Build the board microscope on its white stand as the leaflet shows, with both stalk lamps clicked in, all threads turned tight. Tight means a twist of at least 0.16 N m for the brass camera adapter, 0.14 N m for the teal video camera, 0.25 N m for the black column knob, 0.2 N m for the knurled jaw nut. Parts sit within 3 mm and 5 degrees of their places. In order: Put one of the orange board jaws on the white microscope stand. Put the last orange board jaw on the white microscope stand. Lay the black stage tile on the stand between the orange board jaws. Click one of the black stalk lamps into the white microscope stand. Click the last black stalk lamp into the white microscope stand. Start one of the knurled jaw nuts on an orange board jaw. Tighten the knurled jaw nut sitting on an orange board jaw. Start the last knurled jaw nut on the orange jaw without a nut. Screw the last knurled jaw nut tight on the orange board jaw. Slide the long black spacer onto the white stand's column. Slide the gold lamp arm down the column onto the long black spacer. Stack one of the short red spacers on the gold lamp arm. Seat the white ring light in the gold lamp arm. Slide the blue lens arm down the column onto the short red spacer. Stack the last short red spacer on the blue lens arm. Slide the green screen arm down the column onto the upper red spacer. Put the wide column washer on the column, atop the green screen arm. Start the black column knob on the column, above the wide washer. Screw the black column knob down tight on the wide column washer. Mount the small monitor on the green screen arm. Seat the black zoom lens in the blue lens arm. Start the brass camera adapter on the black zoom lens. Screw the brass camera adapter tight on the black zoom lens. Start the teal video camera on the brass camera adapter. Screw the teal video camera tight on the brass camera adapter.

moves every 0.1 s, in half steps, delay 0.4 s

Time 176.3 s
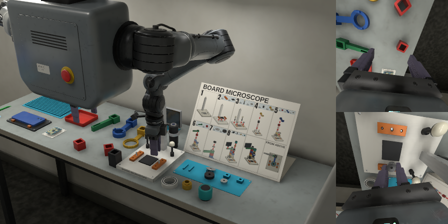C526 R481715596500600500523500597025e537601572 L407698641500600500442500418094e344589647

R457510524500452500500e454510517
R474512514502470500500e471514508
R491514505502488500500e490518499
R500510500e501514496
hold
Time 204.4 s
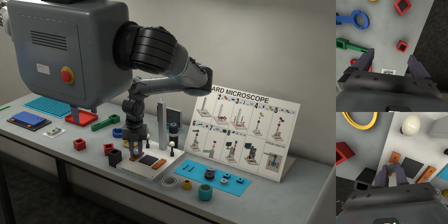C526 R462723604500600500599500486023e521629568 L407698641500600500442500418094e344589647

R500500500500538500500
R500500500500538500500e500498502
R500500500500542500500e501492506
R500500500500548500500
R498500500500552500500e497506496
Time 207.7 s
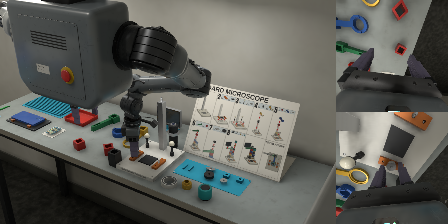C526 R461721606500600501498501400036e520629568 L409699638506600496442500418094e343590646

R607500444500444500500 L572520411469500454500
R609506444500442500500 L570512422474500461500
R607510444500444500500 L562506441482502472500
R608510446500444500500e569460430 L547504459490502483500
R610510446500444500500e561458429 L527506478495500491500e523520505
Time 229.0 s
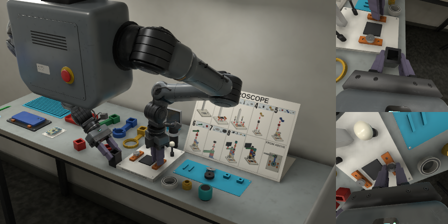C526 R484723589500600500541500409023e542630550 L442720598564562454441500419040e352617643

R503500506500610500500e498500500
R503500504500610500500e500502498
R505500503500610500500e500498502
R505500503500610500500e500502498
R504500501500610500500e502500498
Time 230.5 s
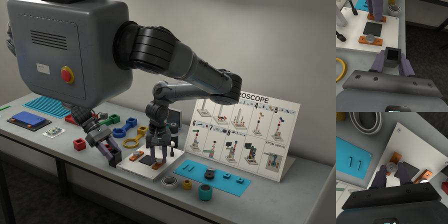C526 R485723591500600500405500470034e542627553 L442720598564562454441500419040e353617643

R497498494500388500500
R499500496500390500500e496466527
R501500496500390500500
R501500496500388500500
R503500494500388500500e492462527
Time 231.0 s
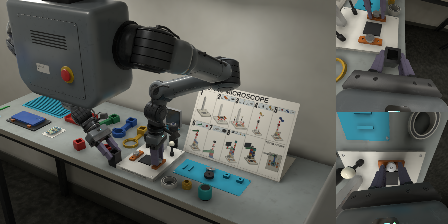C526 R484723590500600500471500404034e542620558 L442720598563562454441500419040e353617643

R503500495500388500500
R506498497500388500500
R504500497500390500500e497484508
R506500499500390500500e503502495
R506500499500388500500e505500495
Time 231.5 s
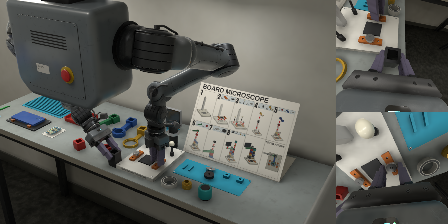C526 R485723589500600500578500437034e540609567 L442720598563562454441500419040e352617643

R504500501500388500500e502496500
R505500503500388500500e502498500
R505500503500388500500e504500497
R505500503500388500500e502496500
R503500506500388500500e498496502
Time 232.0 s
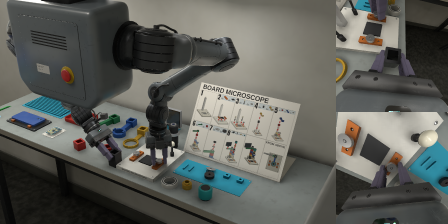C526 R486723589500600500592500538034e540606568 L442720598563562454441500419040e353617643

R501500506500390500500e500500500
R501500504500390500477e495494507
R499500504500388500500
R499498506500394500500
R499498504500436500500
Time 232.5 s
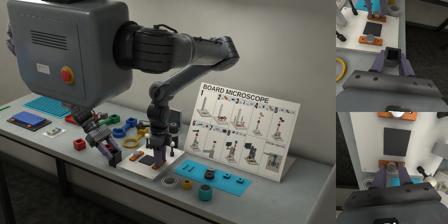C526 R487723590500600500520500598034e540606568 L442720598564562454441500419040e353617643

R500500502500480500500
hold
R500500502500500500500
hold
hold
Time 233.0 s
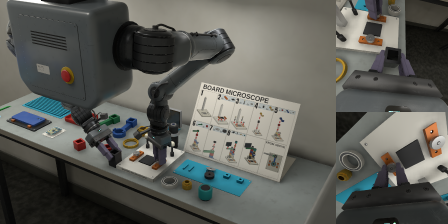C526 R487723591500600500442500581025e537601572 L442720598564562454441500419040e352617643

R502500500500548500500
R502500498500596500500
R501500496500610500500
R501500496500610500500
R499500496500610500500
R499500496500610500500
R497500496500610500500
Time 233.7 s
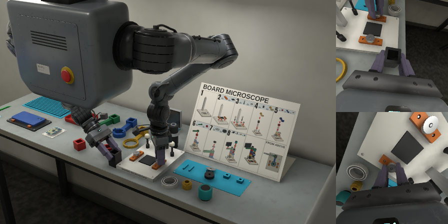C526 R487723590500600500485500599025e539604569 L442720598564562454441500419040e352617643

R497500496500610500500
R495500497500610500500
R496500499500610500500
R494500499500610500500
R494500501500610500500
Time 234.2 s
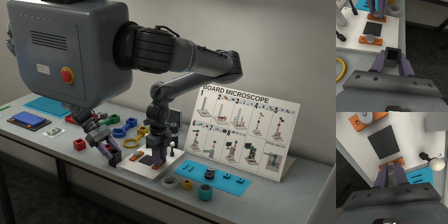C526 R486723589500600500585500553025e543617559 L442720598563562454441500419040e352617643

R494500501500610500500
R494500503500610500500e494524483
R494500503500610500500
R495500505500610500500e492520489
R497500505500610500500e496508499
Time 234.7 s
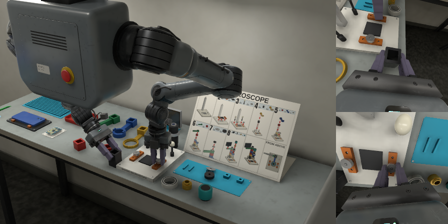C526 R485723589500600500587500451025e543626553 L442720598563562454441500419040e352617643

R497500505500610500500e499498504
R499500506500610500500e498500502
R499500506500610500500e498502500
R501500506500612500500e498504498
R501500506500612500500e500498502
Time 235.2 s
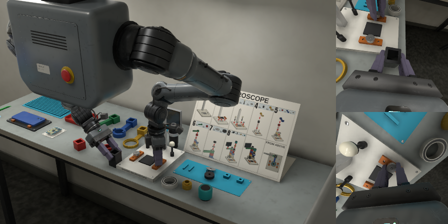C526 R485723590500600500510500401025e541630550 L442720598564562454441500419040e353617643

R503500506500610500500e502502498
R503500504500610500500e502500500
R505500503500610500500e501502496
R505500503500604500510
R502500502502570500500
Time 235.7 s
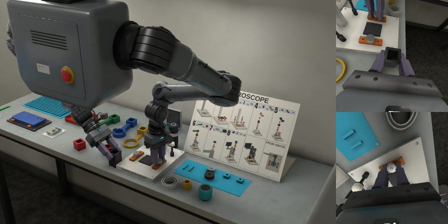C526 R485723591500600499412500452025e541631550 L442720598564562454441500419040e352617643

hold
R498500502500464500500
R496500501500414500500
R496500501500394500500e504470528
R496500499500388500500
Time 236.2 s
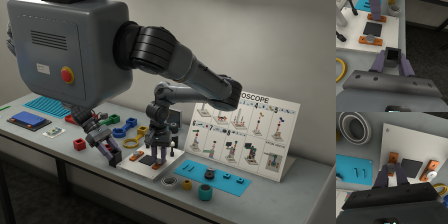C526 R486723591500600500403500523031e541633548 L442720598564562454441500419040e352617643

R496500499500388500500
R495500495500390500500
R497500494500388500500e500468526
R497500494500388500500
R499498496500390500500
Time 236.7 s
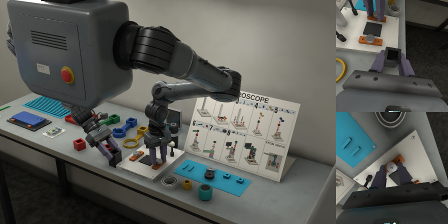C526 R485723591500600500419500441035e542627553 L442720598564562454441500419040e353617643

R501500496500390500500e497466525
R501500496500388500500
R501500496500388500500
R503500495500390500500e494460527
R504498497500390500500
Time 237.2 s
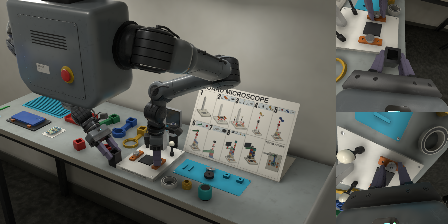C526 R484723590500600500523500403035e542617561 L442720598564562454441500419040e353617643

R506498497500390500500
R506500497500390500500e497484508
R506500499500388500500e505502495
R504500501500388500500e505506493
R505500503500390500500e502496500
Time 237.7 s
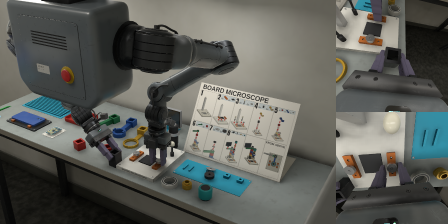C526 R485723589500600500593500464035e540609567 L442720598564562454441500419040e353617643

R505500503500390500500e500498500
R503500504500388500500e502504498
R503500504500388500500e500500500
R501500506500390500500e498496502
R499500506500388500477
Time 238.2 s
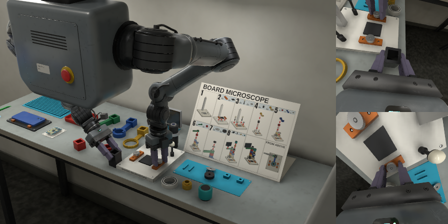C526 R487723589500600500569500572035e540607567 L442720598564562454441500419040e353617643

R499500504500388500500
R501500504500396500500
R500500502500436500500
hold
R500498502500498500500
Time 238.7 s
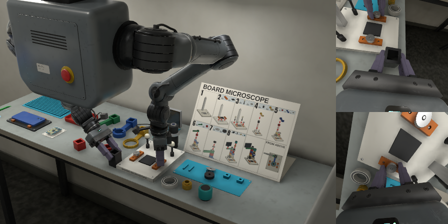C526 R487723590500600500480500598035e539605569 L442720598564562454441500419040e353617643

hold
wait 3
R500500500500546500500
R502500498500594500500
R501500496500608500500
R499500496500608500500
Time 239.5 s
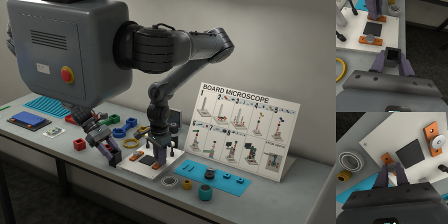C526 R487723591500600500444500583025e536600573 L442720598564562454441500419040e353617643

R499500496500608500500
R497500496500610500500
R497500496500610502500
R495500497500608502500
R496500499500608500500
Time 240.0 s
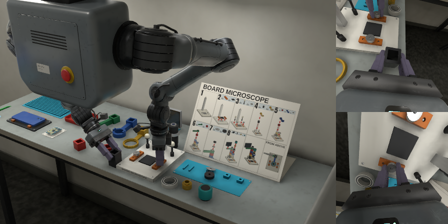C526 R487723590500600500527500596025e541610565 L442720598564562454441500419040e353617643

R496500499500610500500
R494500501500608500500
R494500501500608500500e497528482
R494500503500608500500
R494500503500604500500
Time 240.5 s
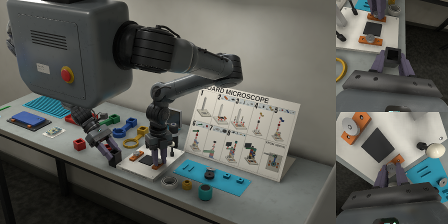C526 R486723589500600500594500534025e543618558 L442720598563562454441500419040e353617643

R496500503500584500500
R498500502500562500500
R498500502500554500500
R498500502500552500500
R498500502500552500500
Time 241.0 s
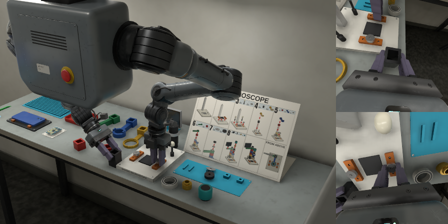C526 R485723589500600500577500436025e543627552 L442720598564562454441500419040e352617643

R498500502500552500500e498498502
R498500502500552500500e501490510
R499500504500550500500
R500500502500538500500
R500500502500526500500
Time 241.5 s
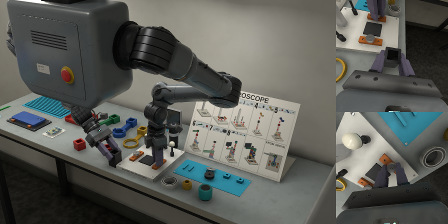C526 R484723590500600500528500404025e541631550 L442720598563562454441500419040e353617643

R500500502500520500500
R500500502500518500500
R500500502500518500500e502496502
R500500502500520500500e503490508
R500500502500532500500e503490508
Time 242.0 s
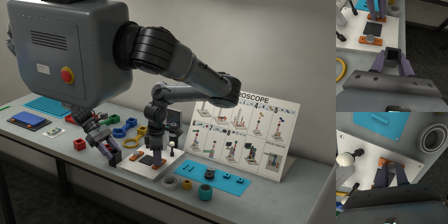C526 R484723590500600500495500400025e541631550 L442720598564562454441500419040e352617643

R500500502500544500500
R501500504500550500500
R501500504500552500500e500502498
R500500500500486500500e500496502
hold
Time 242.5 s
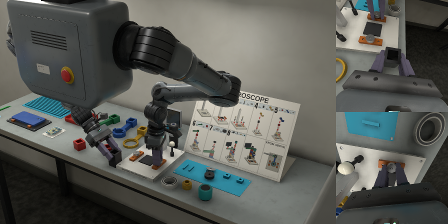C526 R485723590500600500469500405024e541631551 L442720598564562454441500419040e352617643

hold
hold
hold
R502500500500530500500e503494506
R502500502500558500500e503494506
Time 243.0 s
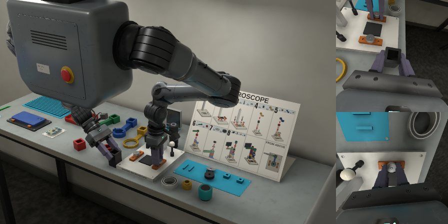C526 R484723591500600500460500408024e541631550 L442720598564562454441500419040e353617643

R502500502500546500500
R500500500500520500500
hold
hold
R500500500500502500511
hold
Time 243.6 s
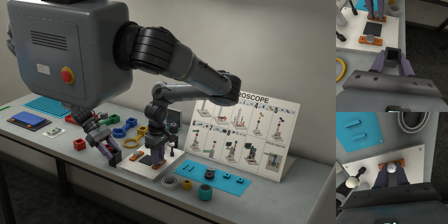C526 R485723591500600500438500421025e541630551 L442720598564562454441500419040e352617643

hold
hold
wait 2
R500498500 L500498500
R500486500e506482511 L500486500
R502474498e511468519 L504468501
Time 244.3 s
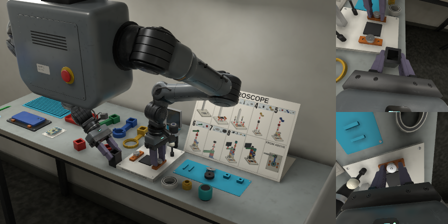C526 R485723591500600500436500423035e541630551 L442720598563562454441500419040e352617643

R510478482500498500500e518476501 L519446509
R519488463500496500540 L534428515
R527498446500494500540 L551412519
R528504438500492500540 L562402524
R528508429500492500540 L566396525500498500500
R528510423500490500527 L566394525
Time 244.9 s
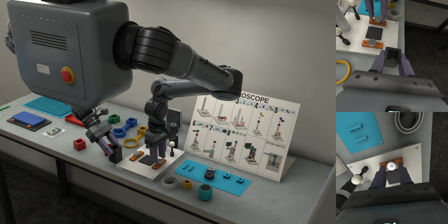C526 R486719588500600500437500423035e546625550 L445711600563562454441500419040e350611645

R524510430500490500500 L568396525e527460522
R519506447500494500500 L568398525e536460523
R512506472500496500500 L567396529e533458522
R506510487 L566398527e539458521
R501508496 L562408528500498500500e543462518
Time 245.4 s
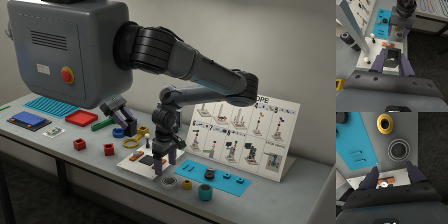C526 R493720571500600500442500418082e554625538 L460686606564562455442500419040e352603649

L561424530500496498500e540468515
L557452534500496498500
L552482537
L534516526500498500500
L514540512
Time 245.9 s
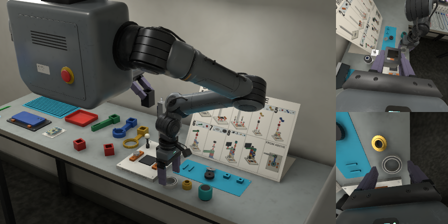C526 R496722563500600500445500416082e557625531 L479658613564562455442500418040e363591655

L503542504
L500528500
L500514500
R500500500
hold
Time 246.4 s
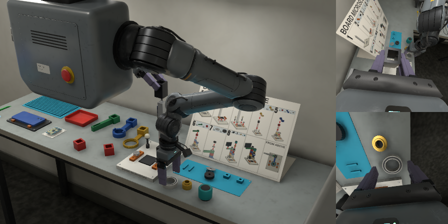C526 R496723563500600500445500416082e557625531 L490656620565562456444500417040e372591657

hold
hold
L500500500500500498500
L500502500
L500506500
L502508500
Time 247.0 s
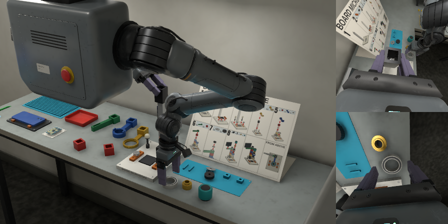C526 R496723563500600500445500416082e557625531 L490661620565562456444500417040e373593656

L502508500
L500508500
L498508500
hold
L500502502
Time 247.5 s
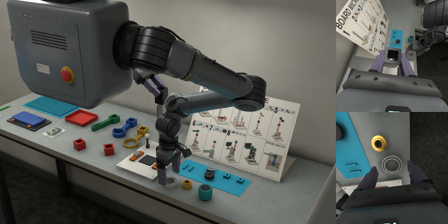C526 R496723563500600500445500416082e557625531 L490662620566561456444500417040e373594656

hold
hold
hold
L500514500
L500532500
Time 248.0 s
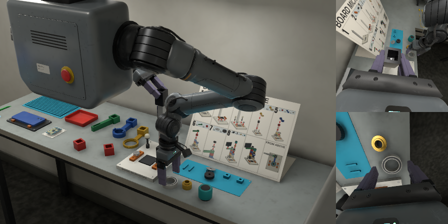C526 R496723563500600500445500416082e557625531 L490664620566561456444500417040e373594656

L500550500
L498564500
L498570500
L500570500e518528496
L500568500
L500568500
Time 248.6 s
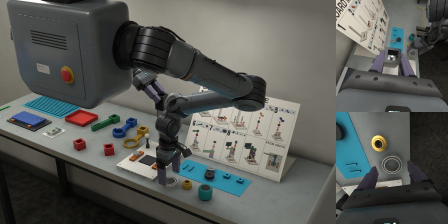C526 R496723563500600500445500416082e557625531 L490670620566561456444500417040e375598656

L500568500
L500568500
L500568500
L498570500
L500570500
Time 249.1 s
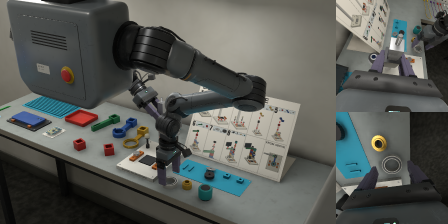C526 R496723563500600500445500416082e557625531 L490690620566561456444500417040e380607654

L500564500
L500544500
L500522500
L498508500
hold
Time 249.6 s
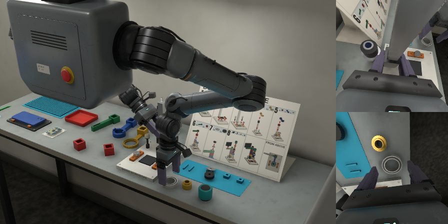C526 R496723563500600500445500416082e557625531 L490710620566561456444500417040e385618650

hold
L500502500500500500510
L500502500500500500505
hold
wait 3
L495494505
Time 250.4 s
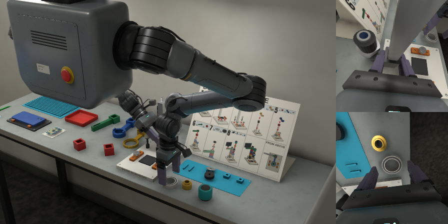C526 R496723563500600500445500416082e557625531 L490716620566561456444500417040e387622648

L482484513
L467470521
L456458530
L466460533503486504500
L492470531505464507500
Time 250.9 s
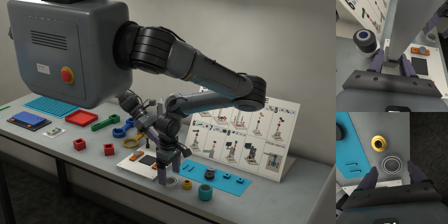C526 R496723563500600500445500416082e557625531 L490716620566561456444500417045e387621648

L502486532504448512497e463496497
L496502541504442512500e469504492
L485512549504440512500e470512488
L474520546502438512500e474516488
L469522539500438512500
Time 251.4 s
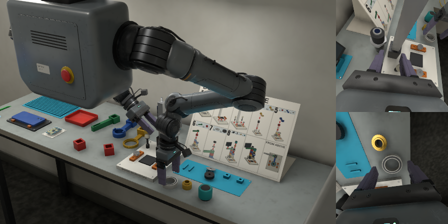C526 R496723563500600500445500416082e557625531 L482707628569564467456501410045e374615651

L470520530498440512500
L470518529498440512500
L465518527496440513500
L463518525495440511500
L463520525493440511500
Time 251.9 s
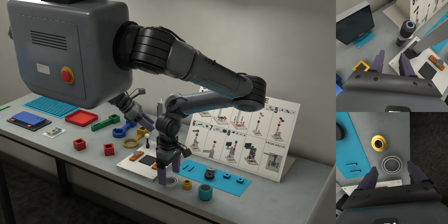C526 R496723563500600500445500416082e557625531 L477710640568573508512500401042e367618648

L463520523491442511500
L465516523491444509500
L470512518493452507500
L479510511495466505500
L489506506496482503500
